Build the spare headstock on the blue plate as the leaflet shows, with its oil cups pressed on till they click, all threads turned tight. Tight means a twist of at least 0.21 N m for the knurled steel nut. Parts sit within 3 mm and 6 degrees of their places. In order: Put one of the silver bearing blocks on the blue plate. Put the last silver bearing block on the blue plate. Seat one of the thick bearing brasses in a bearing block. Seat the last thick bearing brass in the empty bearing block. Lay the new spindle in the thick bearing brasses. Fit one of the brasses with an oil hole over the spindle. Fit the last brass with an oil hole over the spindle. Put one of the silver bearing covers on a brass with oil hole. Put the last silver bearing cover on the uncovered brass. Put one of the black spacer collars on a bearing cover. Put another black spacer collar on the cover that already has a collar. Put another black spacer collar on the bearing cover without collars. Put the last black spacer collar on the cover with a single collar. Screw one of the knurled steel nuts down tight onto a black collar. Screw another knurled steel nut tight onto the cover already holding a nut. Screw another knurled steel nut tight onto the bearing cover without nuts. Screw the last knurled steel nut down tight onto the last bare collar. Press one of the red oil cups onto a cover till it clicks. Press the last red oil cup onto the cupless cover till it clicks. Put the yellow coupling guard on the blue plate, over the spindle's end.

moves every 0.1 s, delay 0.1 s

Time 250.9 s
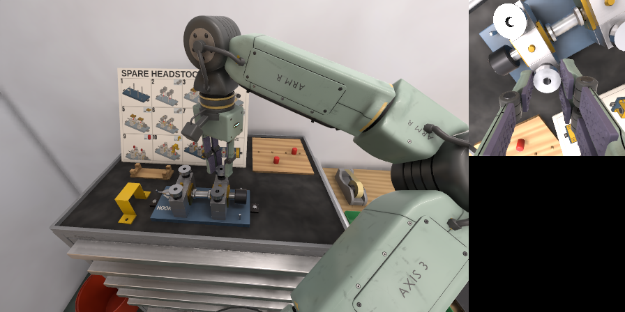C537 R492569331500600500424500565028e567537291

R499501500500554500500e499495496
R499501500500554500500e500499499
R499501500500554501500e501501500
R499501500500552501500e501502501
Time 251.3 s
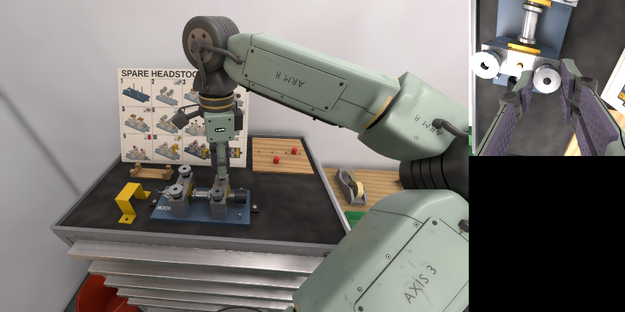C537 R492569331500600500493500600028e567534288

R499501500500553500500e501504503
R499501500500553500500e501503502
R499501500500553500500e500498498
R499501500500554500500e500499499
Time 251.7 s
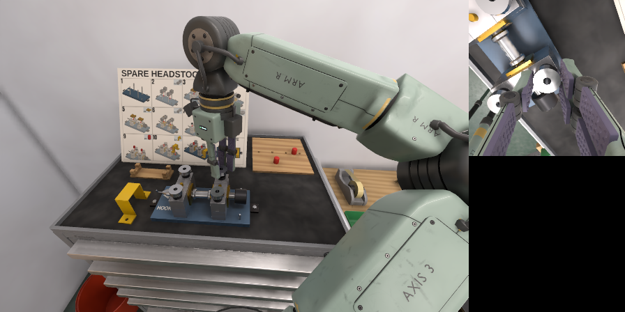C537 R492569331500600500566500575028e567535289

R499501500500553500500e501501500
R499501500500554500500e501502501
R499501500500554500500e501500500
R500501500500553500500e501502502
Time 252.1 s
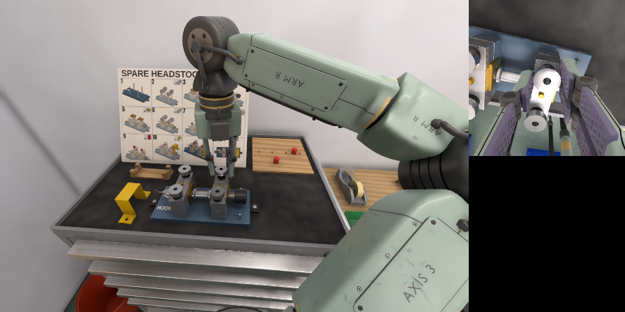C537 R492569331500600500600500506028e567535288

R500501500500553500500e501501500
R500501500500553500500e500499498
R500501500500553500500e500499499
R500501500500552500500e501503502
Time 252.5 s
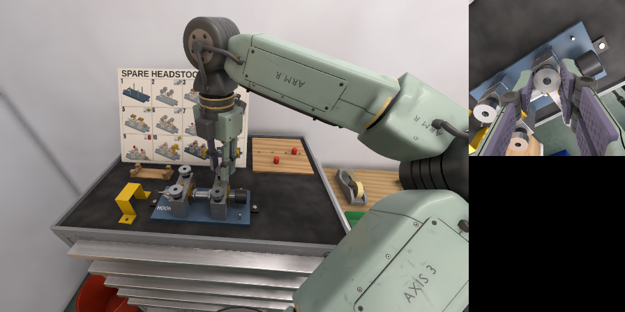C537 R492569331500600500575500434028e567535288

R500501500500554500500e500497497
R500501500500553500500e499493493
R500501500500551500500e497486487
R500501500500532500500
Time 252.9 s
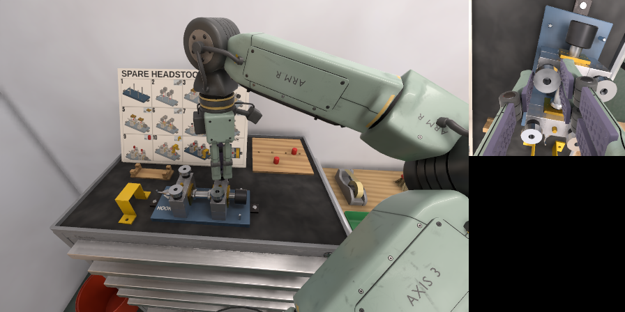C537 R492569332500600500507500400028e567533287

R500501500500512500500
hold
hold
R500501500500500499510
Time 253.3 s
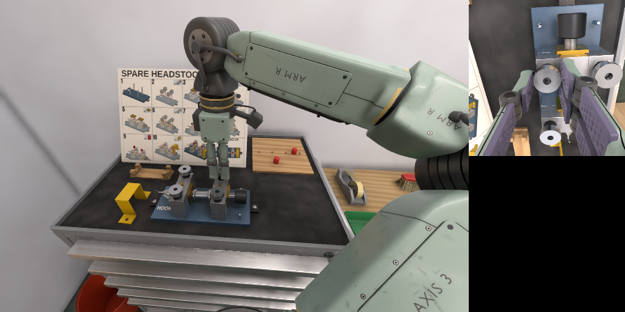C537 R492569332500600500487500401028e566530284

R500501500500500500507
hold
hold
R500499500500487500500
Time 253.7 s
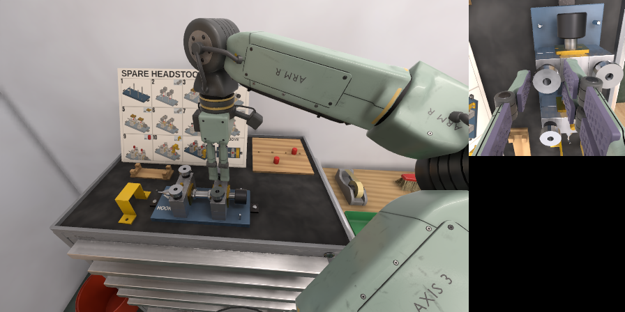C537 R492569331500600500487500401035e566530284

R500499500500465500500
R500499500500450500500e504530528
R500500500500444500500
R499500500500443500500e500522520
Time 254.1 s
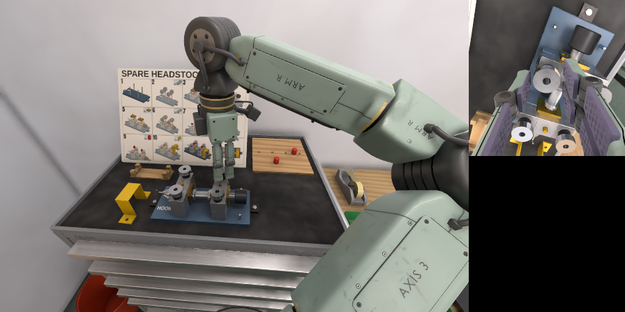C537 R492569331500600500540500408035e567537290

R499500500500444499500e498510510
R500500500501445499500e499506506
R500500500500444500500e500502502
R500500500500443500500e500499499
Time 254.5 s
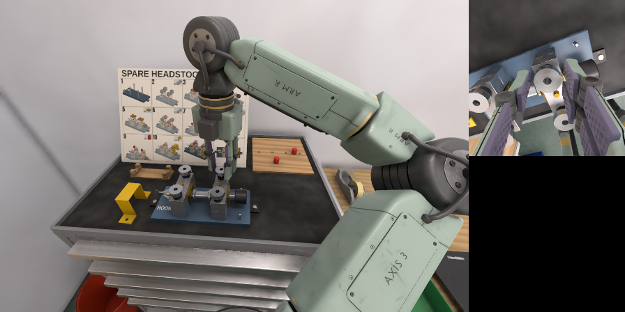C537 R492569332500600500595500468035e567544297

R500500500500443500500e500499499
R500500499500444500500e500498498
R500500499500444500500e500499499
R500500500500443500500e500499499
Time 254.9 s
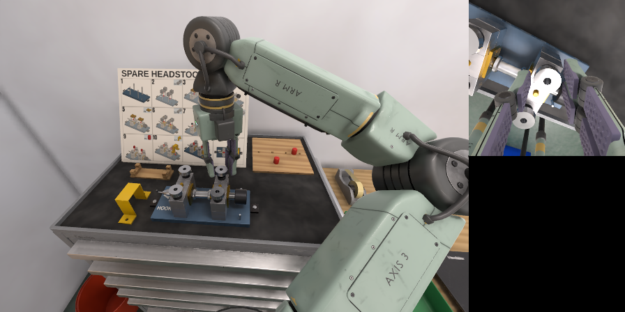C537 R492569331500600500592500539035e567544296

R500500500500443500500e500501501
R500500500500443500500e500500500
R500500500500443500500e500499499
R500500500500445500500e500499499
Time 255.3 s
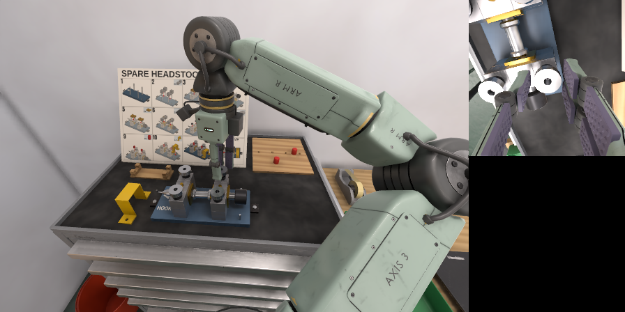C537 R492569331500600500521500598035e567544296

R500500500500444500500e500498498
R500500500500444500500e500500500
R501500500500444500500e500504503
R501500500500445500500e500502502
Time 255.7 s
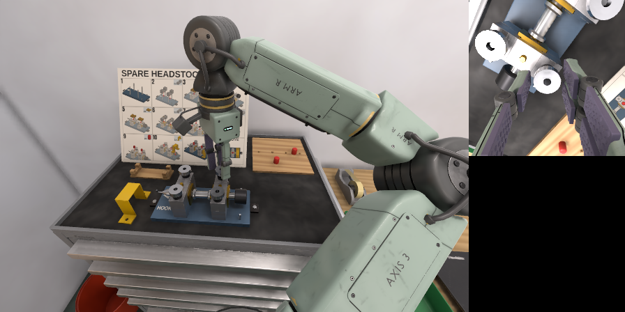C537 R492569331500600500442500581035e567544296

R500501500500444500500e500500500
R500500500500443499500e499498500
R500500501500444499500e500497498
R500500501500444500500e500500500
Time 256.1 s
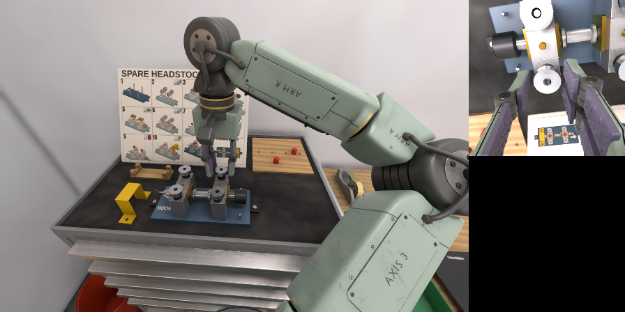C537 R492569331500600500401500512035e567544297

R500500500500444500500e500506504
R500500500500443500500e499506506
R499500500500444500500e498511510
R500500500500455500483
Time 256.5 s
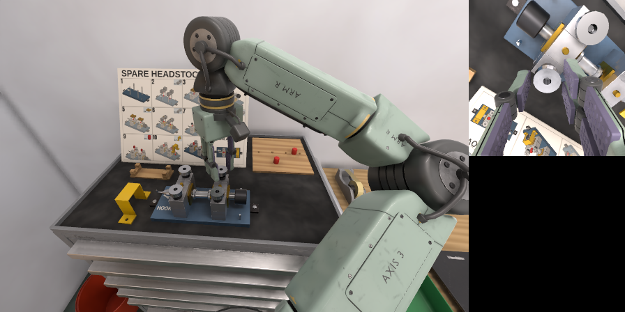C537 R492569331500600500425500434035e567546298

R500500500500479500500
R500500500
hold
hold
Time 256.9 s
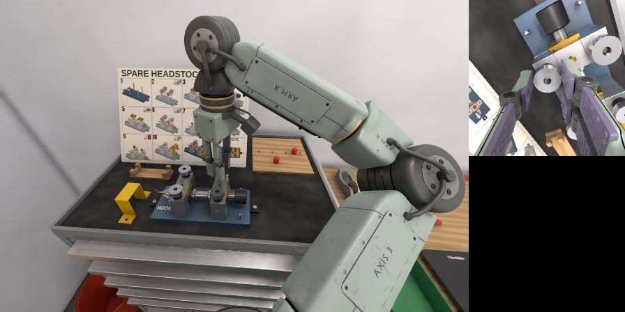C537 R492569332500600500447500415028e566550301

hold
R500500499500512500500
R500500499500534500500e503479482
R500500499500551500500
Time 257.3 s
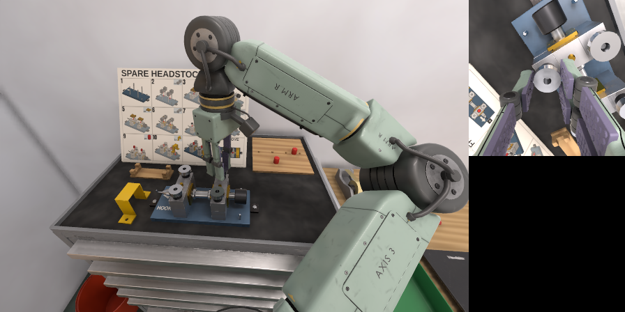C537 R492569331500600500437500423028e566549300

R500500499500557500500
R500500499500558500500
R500500499500556500500e498481484
R500500499500558500500e499493494
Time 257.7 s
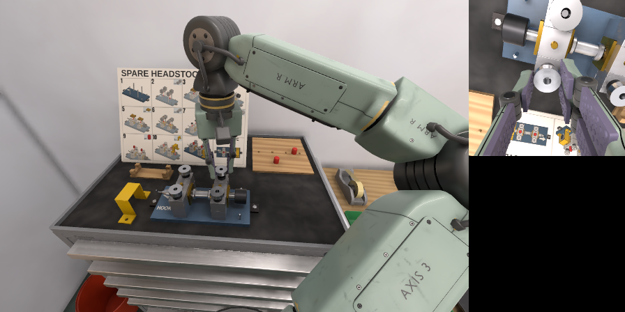C537 R492569332500600500400500494028e567537290

R499500499500557500500e500499500
R499500499500558500500e500499500
R499500499500556500500e500501501
R499500500500558501500e500500499
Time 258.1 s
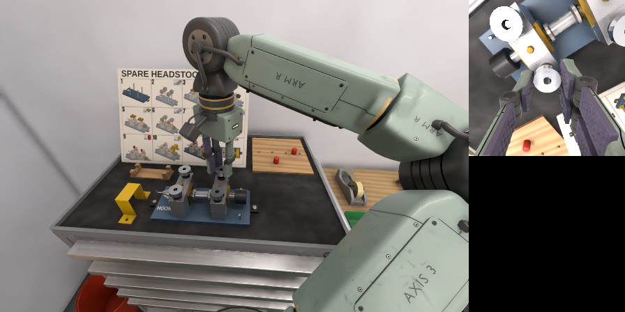C537 R492569331500600500428500570028e567535288

R499500500500557501500e500500500
R499500500500556500500e501503503
R499500500500556500500e500501501
R499500500500557501500e500500499
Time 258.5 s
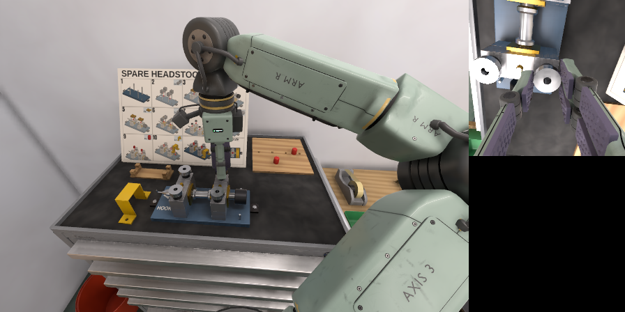C537 R492569331501600500493500600028e567535289

R499500500501557500500e501500499
R499500500500557500500e500500500
R499500500500556500500e501501501
R499500500501558500500e500499499
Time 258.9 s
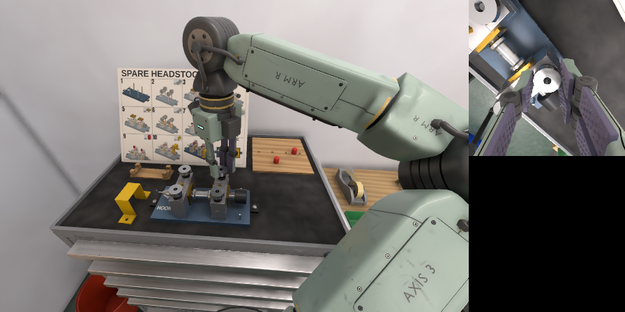C537 R492569331500600500577500564028e567535288

R500500500500557500500e501500499
R500500500500556500500e501503502
R500500500500556500500e500500500
R500500500500557500500e500499499
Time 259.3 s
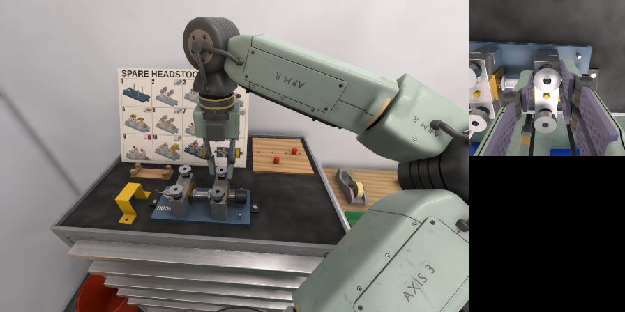C537 R492569331500600500599500486028e567535289

R500500500500557500500e500500500
R500500500500556500500e500500500
R500500500500556500500e500502501
R500500500500556500500e499493494
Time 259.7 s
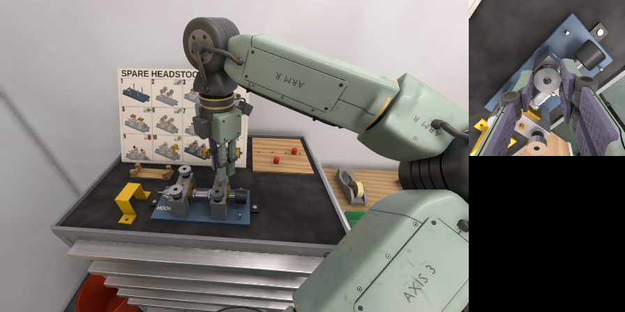C537 R492569331500600500556500417028e567535288

R500500500500557500500e498490491
R500500500500545500500e499492492
R500500500500521500500
hold
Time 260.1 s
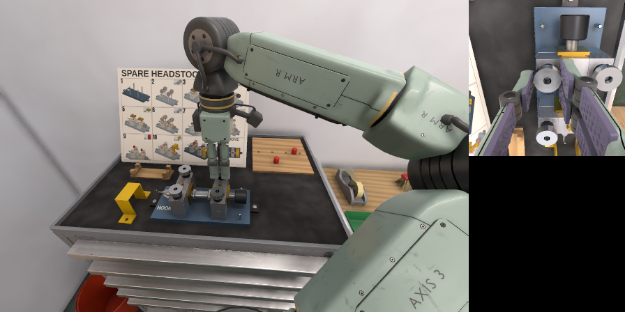C537 R492569332500600500489500401028e566532286

hold
R500500500500500500510
R500500500500500500507
hold
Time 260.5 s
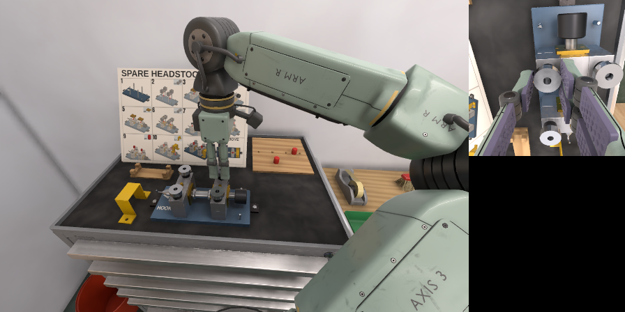C537 R492569332500600500487500401030e566531285

hold
R500500500500496500500
R500500500500477500500
R500500500500456500500e504527524
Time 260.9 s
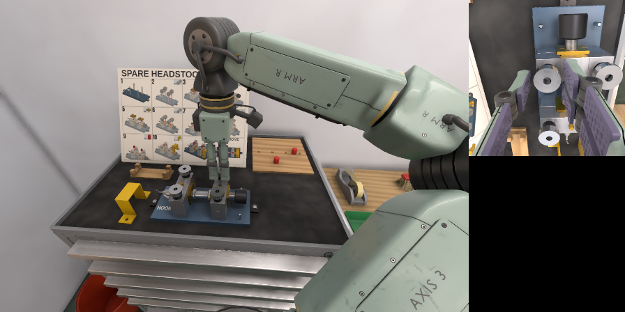C537 R492569332500600500493500400035e566532286

R500500500500445500500
R500501500500443500500e500525522
R500501500500445499500e499513512
R500500499500444499500e499503504
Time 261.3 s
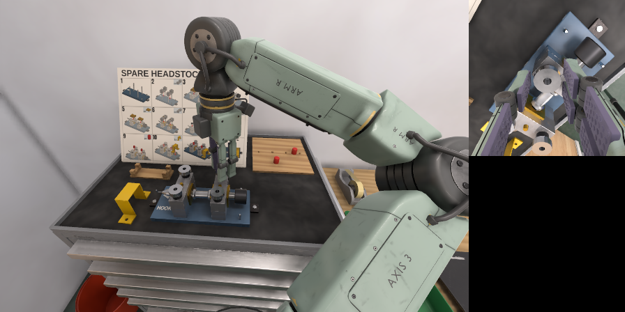C537 R492569331500600500567500426035e567543295

R499500500500444500500e500499500
R500500500500443500500e500499499
R500500500500443500500e501498498
R500500500500445500500e500499499
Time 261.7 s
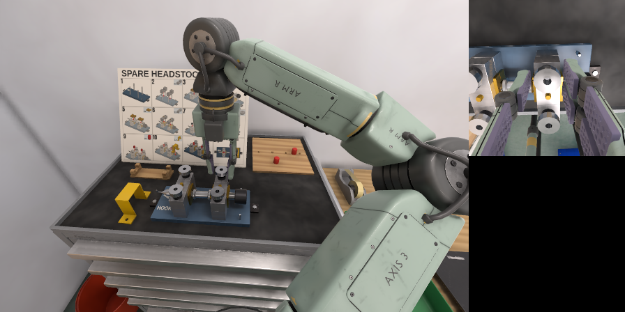C537 R492569331500600500600500499035e567544296

R500500500500443500500e500498498
R500500500500444500500e500501500
R500500500500445500500e500503503
R500500500500444500500e500502502
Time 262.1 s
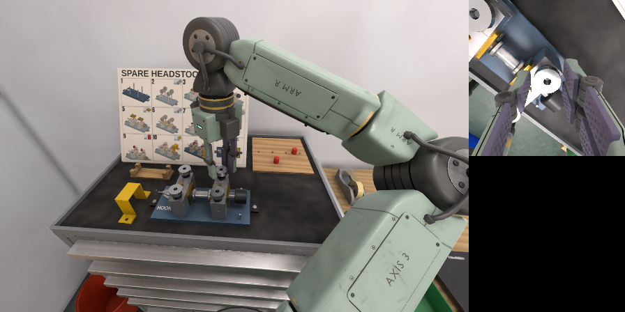C537 R492569331500600500568500573035e567543296

R500500500500443500500e500499499
R500500499500444500500e500499499
R500500500500444500500e500498498
R500500500500444500500e500501501
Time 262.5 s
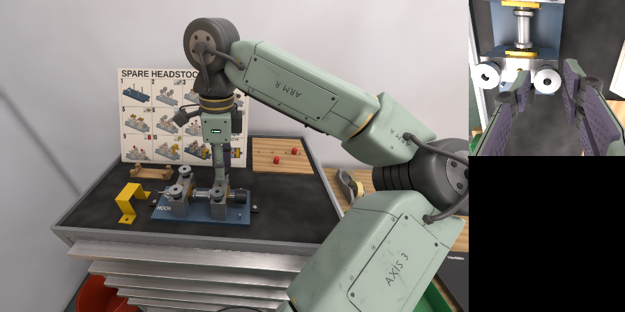C537 R492569331500600500491500600035e567544296

R501500500500444500500e500500500
R500500500500444500500e500500500
R500500500500443499500e499499500
R500500500500444499500e499497499
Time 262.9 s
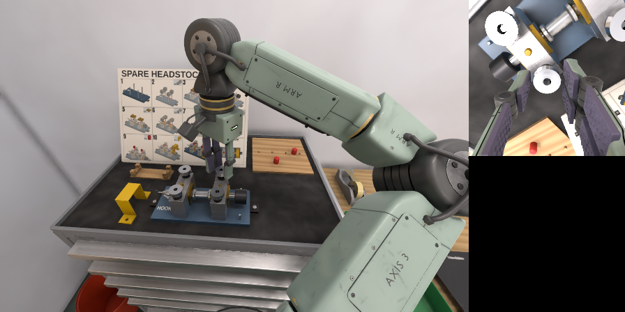C537 R492569331500600500420500559035e567544296

R500500500500444500500e500498499
R500500500499443500500e500503502
R500500500500444500500e500502501
R500500501500444500500e500501501
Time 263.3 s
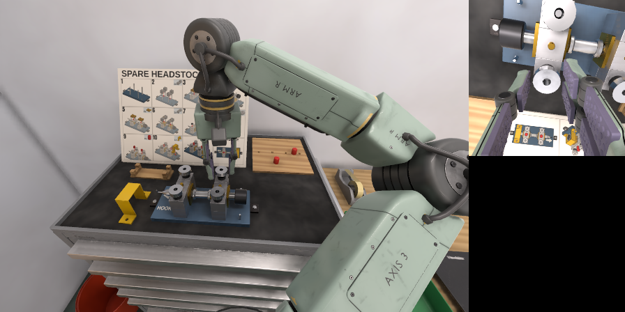C537 R492569331500600500402500481035e567544296

R500499500500443500500e498512511
R500500500500447500500
R500501501500467500500e497516514
R500501500500488500500
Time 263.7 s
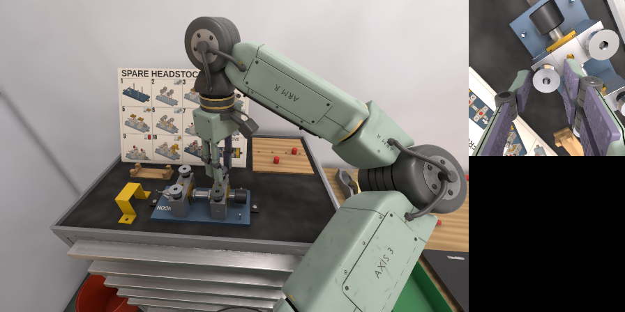C537 R492569331499600500444500417035e567550301

hold
R500500500500500499483
hold
hold
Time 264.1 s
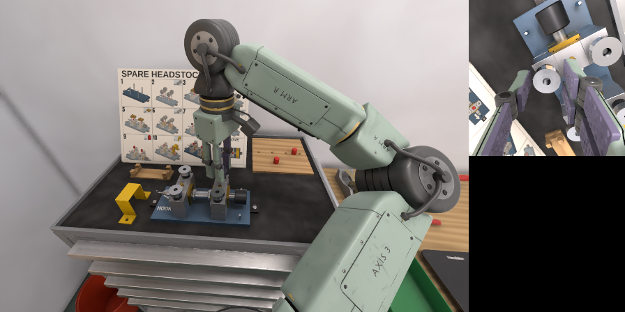C537 R492570331500600500447500415033e566551302

hold
hold
hold
R500500499500504501500
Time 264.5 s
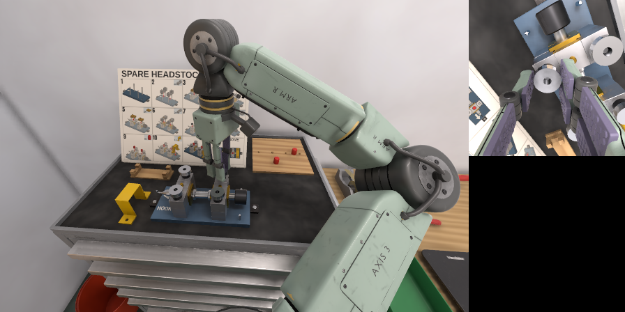C537 R492570332501600500447500415028e566551302

R500500499500523501500
R500500499500544500500e504475478
R500500499500555500500
R500500499500556500500e500467471
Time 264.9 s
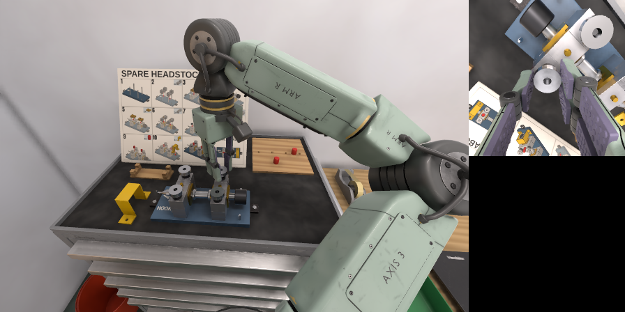C537 R492569332500600501416500445028e567545297

R500500499500556500500e498475479
R500500499500557500500e498485487
R499500499500556500500e499495496
R499500499500557500500e500498498
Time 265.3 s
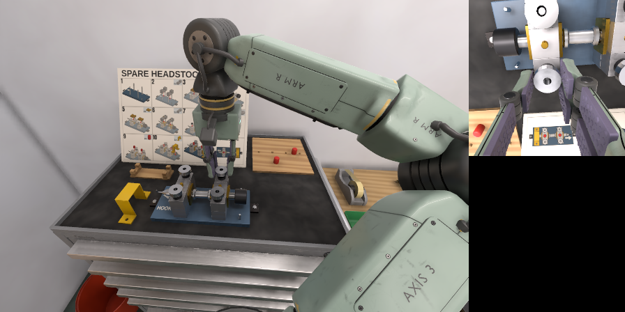C537 R492569331500600500403500525028e567535289

R499500500500556501500e500499500
R499500500500556501500e501502502
R499500500500556501500e501504503
R499500500500557500500e500502501
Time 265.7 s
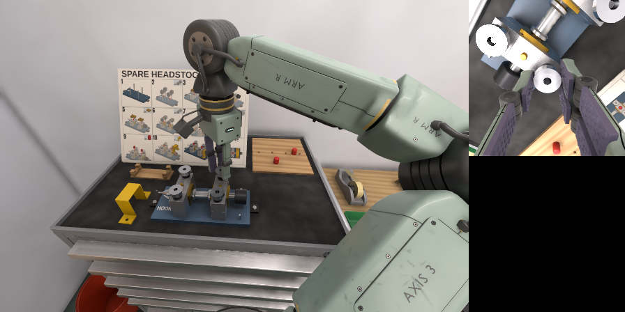C537 R492570331500600500454500589028e567535288

R499500500500557500500e500502501
R499500500501557500500e501499498
R499500500501557500500e501499499
R499500500501557500500e501499498
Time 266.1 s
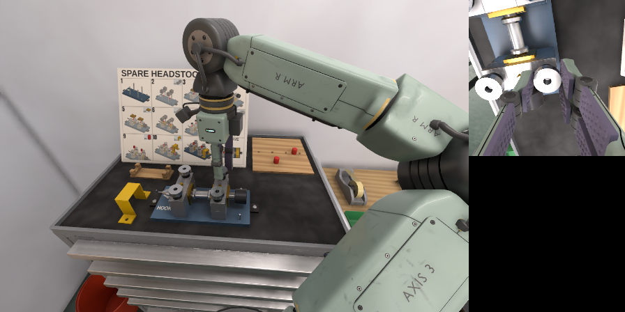C537 R492569331501600500536500593028e567535289

R499500500501556500500e500500499
R499500500501557500500e500501500
R500500500500556500500e500500500
R500500500500556500500e500500501
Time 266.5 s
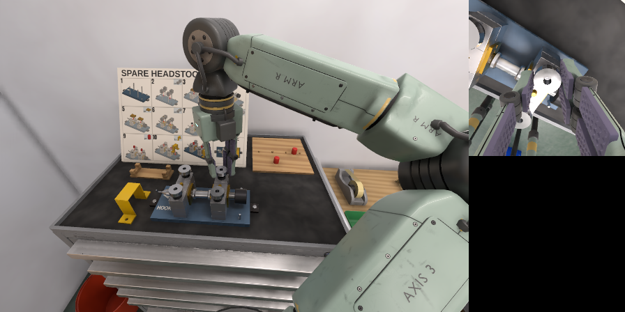C537 R492569331500600500593500536028e567535288

R500500500500556500500e500498498
R500500500500556500500e500499499
R500500500500557500500e500502502
R500500500500557500500e500501501
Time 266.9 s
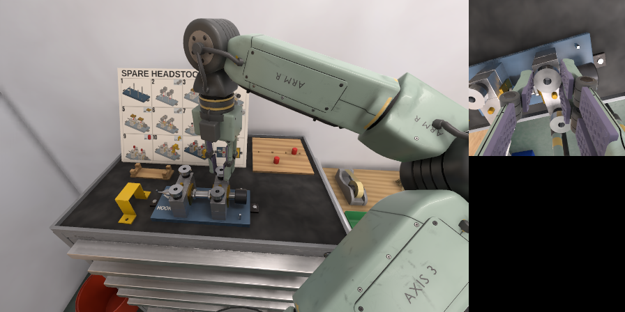C537 R492570331500600500590500456028e567535288

R500500500500557500500e499499500
R500500500500556500500e500498498
R500500500500556500500e498491492
R500500500500554500500
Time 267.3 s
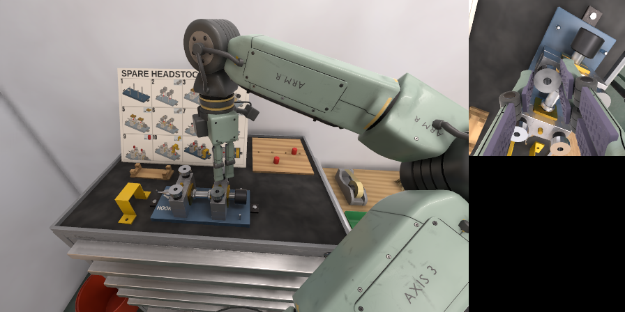C537 R492570332500600500528500404028e567535288

R500500500500534500500e496484486
hold
hold
R500500499500500500500
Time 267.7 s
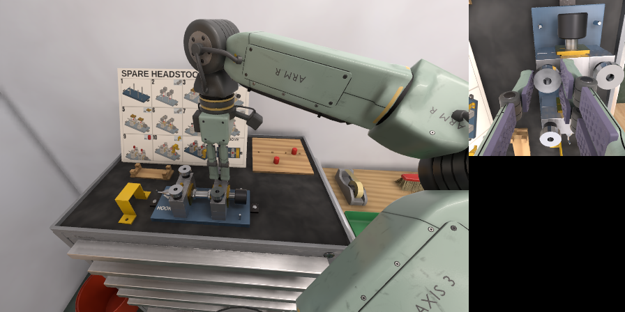C537 R492570332500600500487500401028e566529283

hold
R500500500500500500510
R500500500500500500507
hold
hold
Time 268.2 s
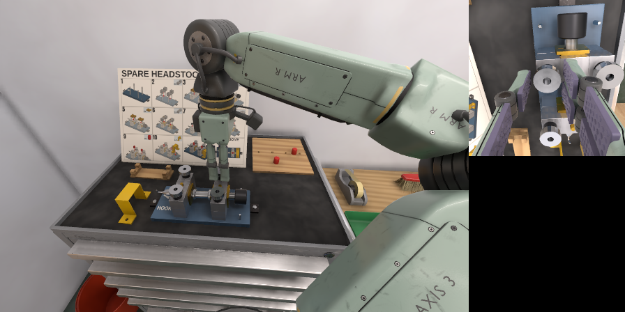C537 R492570332500600500487500401035e566529283

R500500500500496500500
R500499500500477500500
R500500500500456500500
R500500500500445500500e504533530
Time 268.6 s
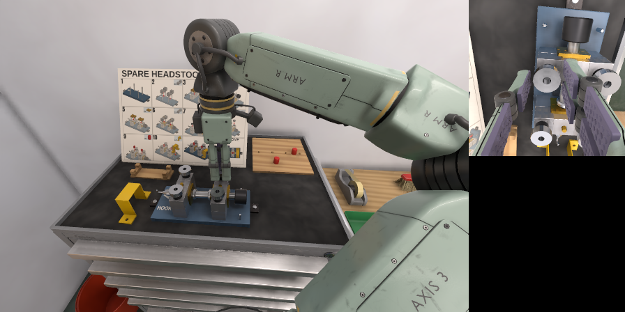C537 R492569332500600500510500401035e566531285

R500500500500444499500
R500500500500444500500e499520518
R500501500500444500500e500509507
R500500499500445500500e499505505
